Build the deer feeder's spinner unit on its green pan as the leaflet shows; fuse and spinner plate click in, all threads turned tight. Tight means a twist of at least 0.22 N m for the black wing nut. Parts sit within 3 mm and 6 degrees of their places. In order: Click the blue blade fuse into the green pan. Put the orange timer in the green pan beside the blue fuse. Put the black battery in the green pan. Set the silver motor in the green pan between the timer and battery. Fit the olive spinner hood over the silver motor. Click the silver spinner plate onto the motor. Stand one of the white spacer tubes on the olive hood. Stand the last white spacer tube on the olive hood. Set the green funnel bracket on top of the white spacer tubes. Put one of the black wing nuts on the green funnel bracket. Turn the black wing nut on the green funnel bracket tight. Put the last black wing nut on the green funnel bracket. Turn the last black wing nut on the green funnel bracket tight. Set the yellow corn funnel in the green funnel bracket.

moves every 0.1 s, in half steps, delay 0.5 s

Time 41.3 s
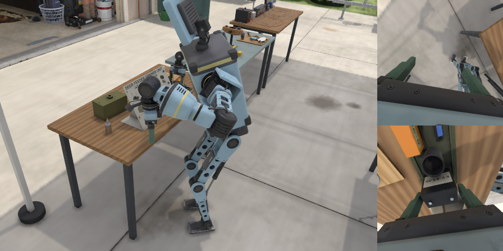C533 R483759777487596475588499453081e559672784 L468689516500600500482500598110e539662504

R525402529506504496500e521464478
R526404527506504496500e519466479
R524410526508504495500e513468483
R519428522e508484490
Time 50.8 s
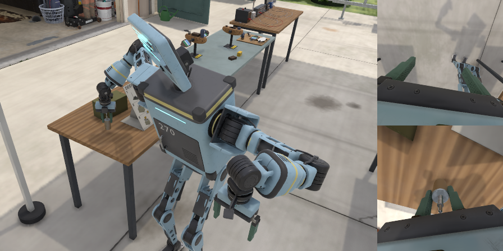C533 R386757645500600501600500507036e443650663 L543689402500600499423500563110e605662438

R487420501e515482493
R490444498e520536514
R491454501500502500500e521564523
R492454505e512542513
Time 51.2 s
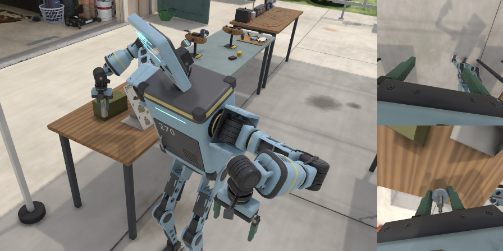C533 R383735645501600501600499504036e450642661 L543689402500600499423500563110e605662438

R492442503500504500500
R487418501
R487412501500504500500e491482495
R489432500e490506503
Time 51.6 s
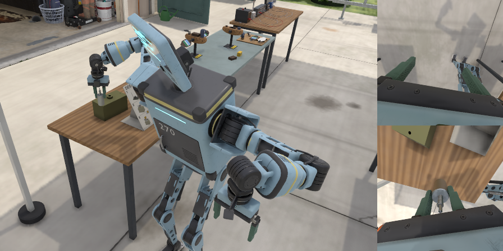C533 R380719645500600501600500502036e454646663 L543689402500600499423500563110e605662438

R493460502e492514505
R496482500e495508502
hold
hold
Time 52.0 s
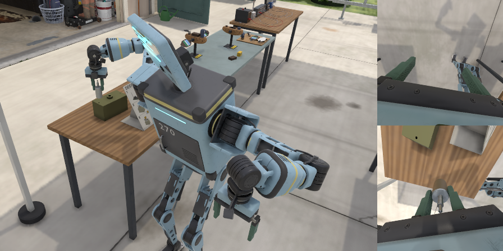C533 R378704646500600501600500500036e453644662 L543689402500600499423500563110e605663438

hold
B496498495
B487493481
B474487463
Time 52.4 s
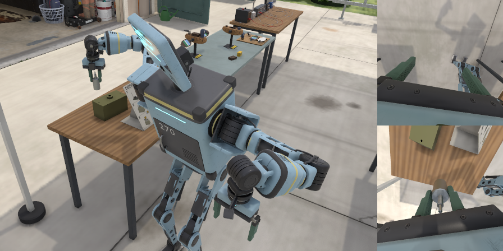C533 R377697647501600501600499499036e452646663 L543689402500600499423500563110e605662438

B463482449
B458480442
R504500506 B459481444
B467484454
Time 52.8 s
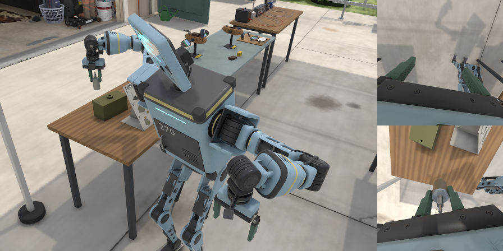C533 R378697648501600501600499498036e455646666 L541689402500600500423500564110e603662439

B479490470
B491496486
B493494488
B486487475
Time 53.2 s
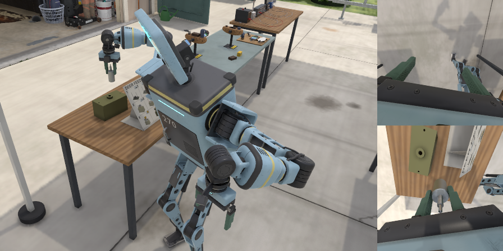C533 R399697686501600500598499483036e479646692 L523688418500600499434501575110e588662443

B475479458
B468474448
B465472445
B468474450
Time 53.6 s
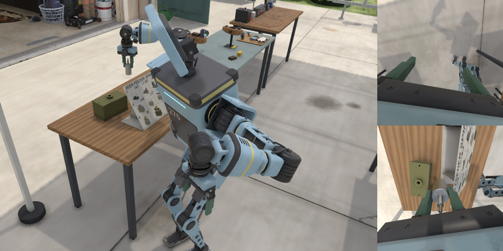C533 R413697703500600500597500475036e489646700 L515688426500600499440501580110e583662445

B475480461
B485488476
B494495489
B496494490
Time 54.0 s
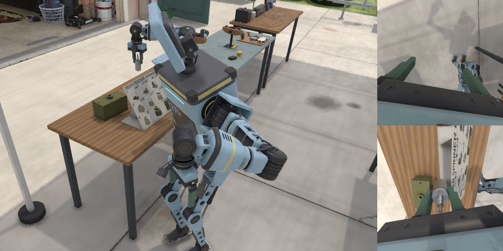C533 R433697729501600501593499463036e512646719 L499688441500600499451500587110e567662453

B491487480
B485479467
B480473458
B477470454
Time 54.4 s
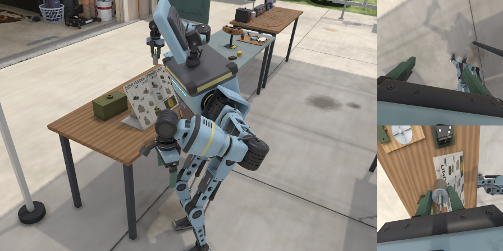C533 R452697749501600500588500453036e526646729 L488688456500600499460501592110e559662459

B477470454
B480473458
B484479466
B489486477
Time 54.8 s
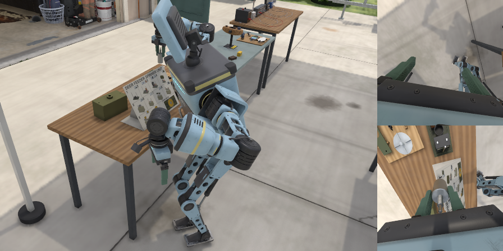C533 R463697760501600501585500447036e539646737 L479689465500600500466500594110e549662466

B495493490
hold
hold
hold
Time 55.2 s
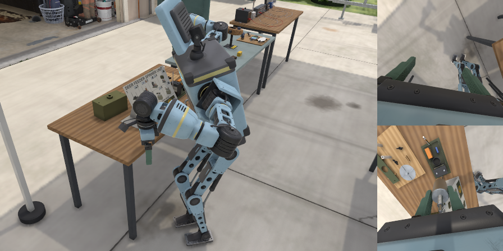C533 R489697783501600500577499437036e560646749 L466689488500600499479501598110e536662479

hold
hold
hold
hold
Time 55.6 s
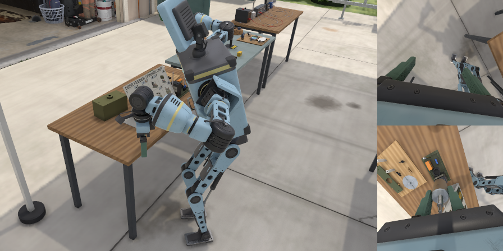C533 R495697787501600500576499434036e563646750 L463689493500600499482500598110e534662481

R498524499
R497552503
R496576505500502500500
R496588505e498532512
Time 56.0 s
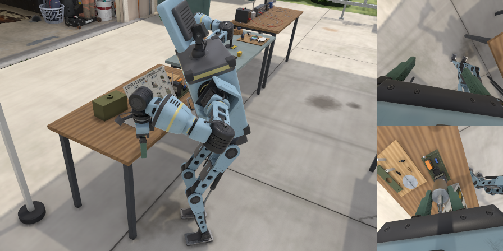C533 R495697787501600500576499435036e563646750 L463689493500600500482500598110e534662481

R496596505500502500500e497536514
R496596505500502500500e492534516
R496596505500502500500e487532517
R496596505500502500500e485532516
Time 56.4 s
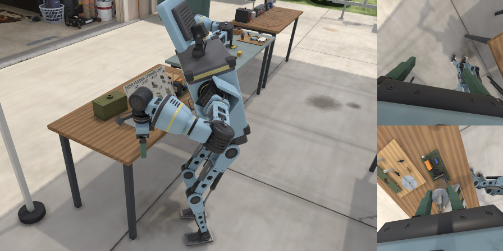C533 R494704787501600500576499434036e562649751 L463689493500600500482500598110e534662481

R494594504500502500500e483532517
R494588504e480530518
R496570505500502500500
R497548503
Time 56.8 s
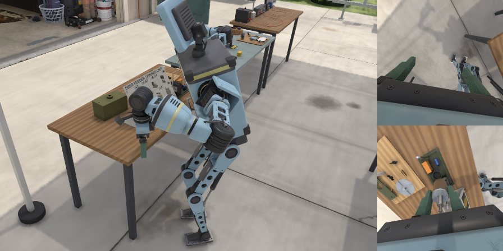C533 R493725788501600500574499433036e561656755 L463689493500600500482500598110e534662481

R500522500
hold
hold
R500498500
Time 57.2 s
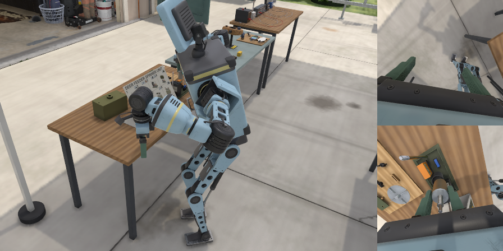C533 R492743789501600500574499432036e558662758 L463689493500600500482500598110e534662481

R497500501
R491508501
R487514501499502502500
R489518502
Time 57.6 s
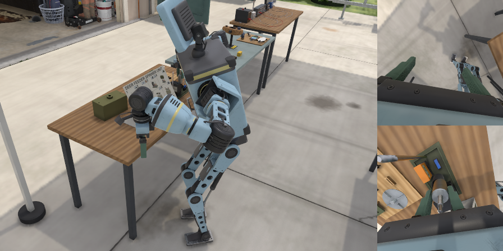C533 R492750789501600500573499432036e556664759 L463689493500600500482500598110e534662481

R496518500
R498522499
R502524501e497514503
R500528500e497516503
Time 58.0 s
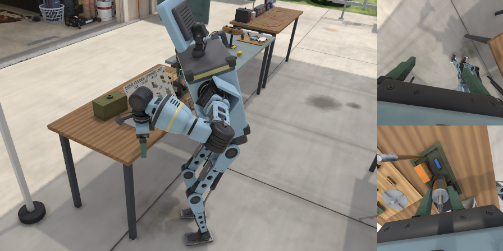C533 R491751789501600500573499432036e554664760 L463689493500600500482500598110e534662481

R500532500500498500500
hold
hold
hold
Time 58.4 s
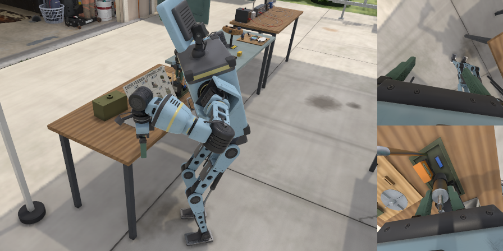C533 R490755790500600500573500431036e553666761 L463689493500600500482500598110e534662481

R500520500
R500526500
R500522500
R502520501
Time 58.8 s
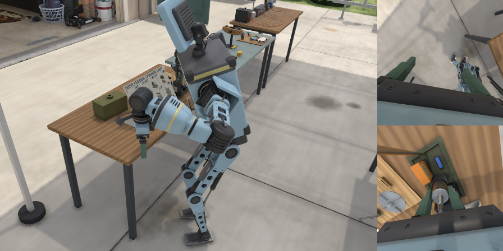C533 R490758790500600500573500432036e552667762 L463689493500600500482500598110e534662481

hold
hold
R502510501
R502504501500500500512
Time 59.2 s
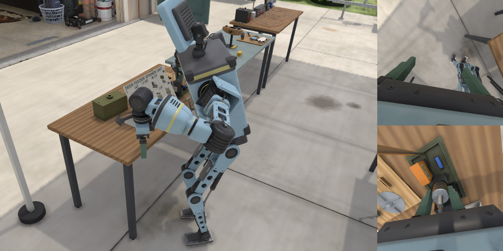C533 R489759790500600500573500432036e552668762 L463689493500600500482500598110e534662481

R502502501
hold
hold
hold
hold
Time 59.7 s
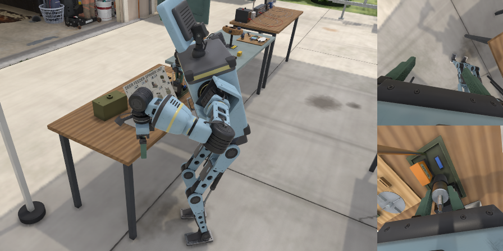C533 R489759790500600500573500432036e552667762 L463689493500600500482500598110e534662481

R498472499
R498442499e517484489
R501422498e520478486
R498418499500498500500e518476487
R475426488500478500500e498478499
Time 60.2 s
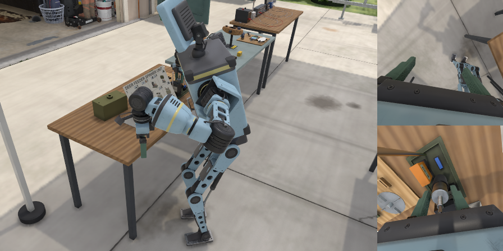C533 R490759790500600500573500432048e552667762 L463689493500600500482500598110e534662481

R447440476500456500500e477486510
R424458465498440499500e457494522
R414468461500430500506e444502528
R411470460500424500500e437506530
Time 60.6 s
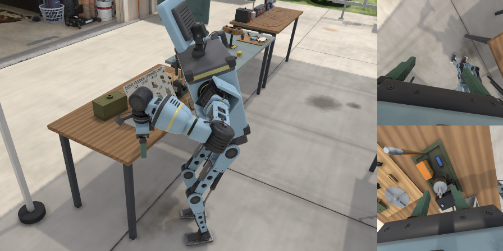C533 R489746789500600500573500432048e555664760 L463689493500600500482500598110e534663481

R409472459500424500500e432508528
R409472459500424500500e426510525
R409472457500424500500e423512522
R409470457500424500500e416514519
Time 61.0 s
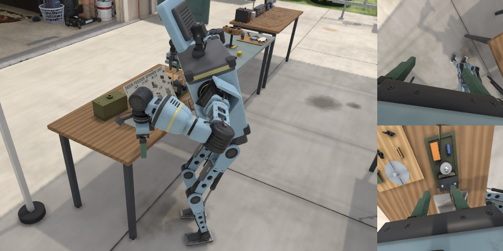C533 R477735784500600500592500461050e551661761 L463689493500600500482500598110e534663481

R409476457500426500500e415514515
R412486450499434502500e415516510
R418502441500448500500
R422512434500468500500
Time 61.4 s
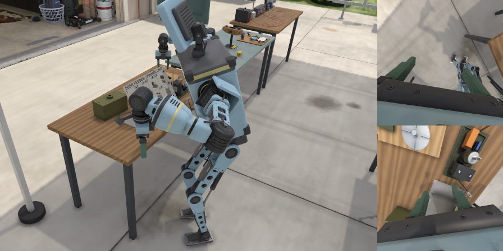C533 R455727774500600500597500524054e532663769 L463689493500600500482500598110e534662481

R426522429500486500500
R429522428499494502500
R429522428499496502500
R429522428500496500500
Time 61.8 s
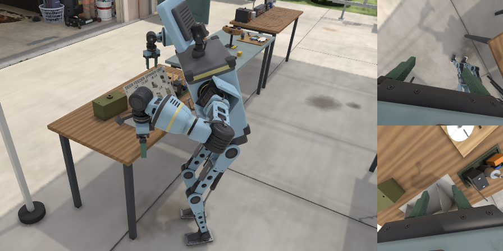C533 R437724763500600500575500567054e514666771 L463689493500600500482500598110e534662481

R430524426500494500500
R430524426500494500500
R429522428500494500500
R429520428e418516458
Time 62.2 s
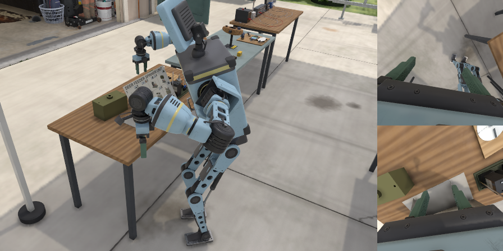C533 R421729748500600500569500572054e496670769 L463689493500600500482500598110e534663481

R429522428501496503500
R429522428501494503500
R431522427500494500500
R429522428500494500500
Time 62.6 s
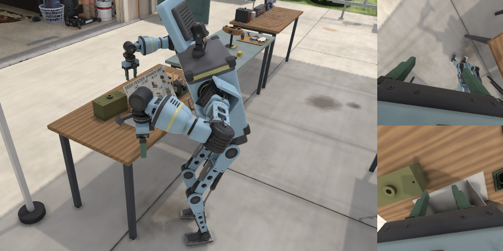C533 R406734732500600500566500575054e477676763 L463689493500600500482500598110e534663481

R434520432499494502500
R448516446499496502500
R463512462
R480506480500498500500
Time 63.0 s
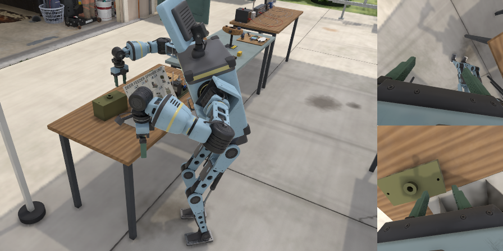C533 R392738718500600500563500577054e464678755 L463689493500600500482500598110e534663481

hold
hold
hold
R503524499499498502500
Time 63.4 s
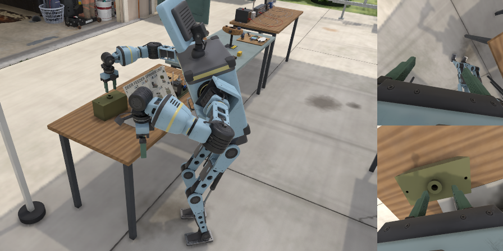C533 R379742704500600500561500579054e448682739 L463689493500600500482500598110e534663481

R505548498
R505554498
R500542500
R500524500
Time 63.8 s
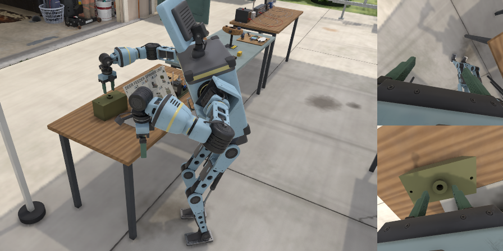C533 R378742703500600500560500580054e447683738 L463689493500600500482500598110e534663481

hold
hold
R500500500502500501460
R500500500502500501460
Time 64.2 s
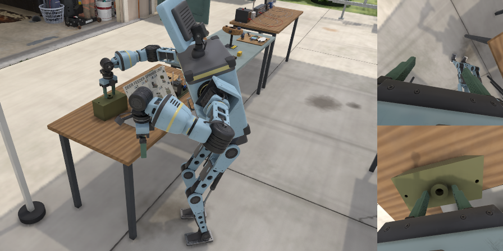C533 R379752703499600500559501580054e448686737 L463689493500600500482500598110e534663481

R500500500500500500460
R501500503500500500460
hold
R500500500
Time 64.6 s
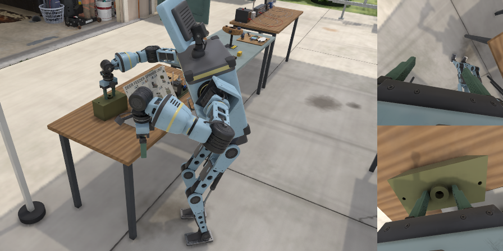C533 R379753703499600500559500580053e448687737 L463689493500600500482500598110e534663481

hold
hold
R500490500
R501476498
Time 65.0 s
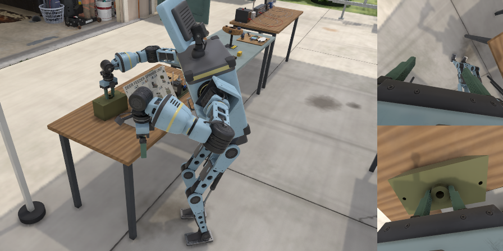C533 R379753703499600501559500580039e448687737 L463689493500600500482500598110e534663481

R505444498498502499500
R513418494498506499500
R517398494499508502500e508456518
R520392493500508500500
R520390493500510500500
R522394493500510500500
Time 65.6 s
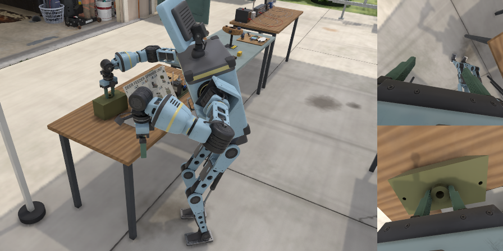C533 R379749703499600501559500580039e448685738 L463689493500600500482500598110e534663481

R523390491500508500500
R523390491500508500500
R521392491500510500500
R520392493500510500500e500448496
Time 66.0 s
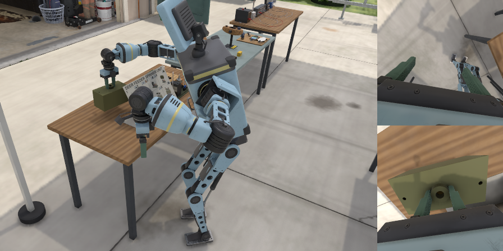C533 R383728702499600500564500577039e450676742 L463689493500600500482500598110e534662481

R520392493500508500500e502430494
R525396490500508500500e511424498
R549424482500510500500e525436512
R574454475500510500500e535460526
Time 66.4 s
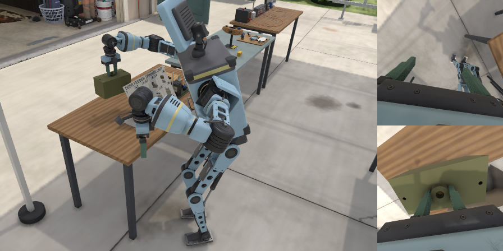C533 R388705700499600501569500572039e450668742 L463689493500600500482500598110e534662481

R592482471500510500500e535484532
R596496468500508500500e531498531
R581500473498506499500e524502522
R557500479498506499500e516504515
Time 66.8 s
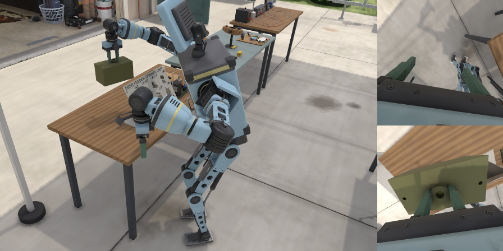C533 R393683698499600501574500567039e453654742 L463689493500600500482500598110e534662481

R530502490e506504507
Re502500501
hold
hold
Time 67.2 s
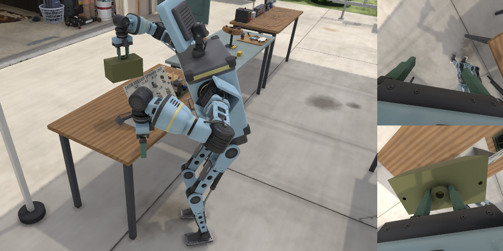C533 R412679692498600501578501562039e459652748 L463689493500600500482500598110e534662481

R501498498
hold
B499499501
B496497502
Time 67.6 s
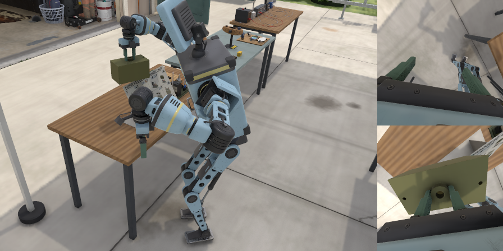C533 R418679690499600500580501560039e460652749 L463689493500600500482500598110e534663481

B492494504
B487491507
R503498503 B482487509
B477484511
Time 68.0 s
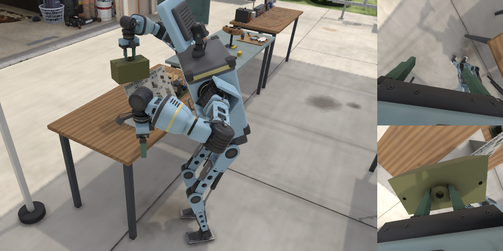C533 R418680690499600500580501560039e460652749 L463689493500600500482500598110e534663481

R501498503500500500500 B473481513
B470478516
B466475518
B463473519
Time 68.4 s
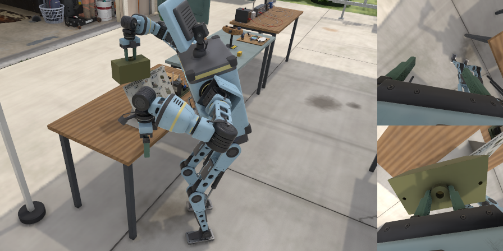C533 R419680691499600500579501561039e461652751 L467689495500600500480500598110e538663483

B459470520
B457468522
B454466524
B451464525
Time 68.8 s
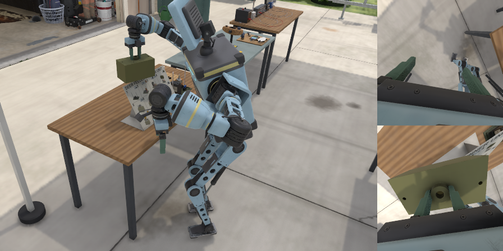C533 R428680697499600501576501565039e467652760 L484689503500600500476500597110e558663497

B449463526
B448461527
B447460528
B446459528
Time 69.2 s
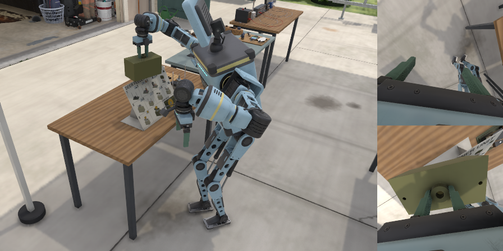C533 R437680705499600501573501569039e473652769 L504689515500600500471500596110e576663511

B444459528
B444459528
R502498501 B444459529
B445459529
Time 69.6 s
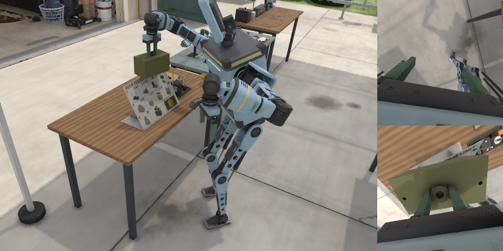C533 R449680718499600500567501574039e480652784 L531689533500600500463500593110e603663534

B446460528
B448460527
B449462526
B451464525
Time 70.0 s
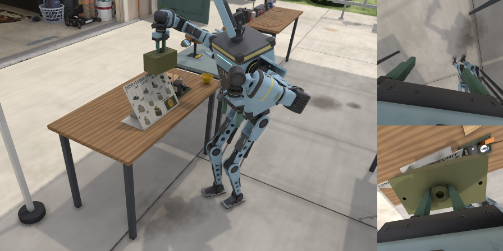C533 R463680734499600500560501580039e488652805 L563689558500600500455500589110e637663570

B453465524
B455467523
B458469522
B461472520
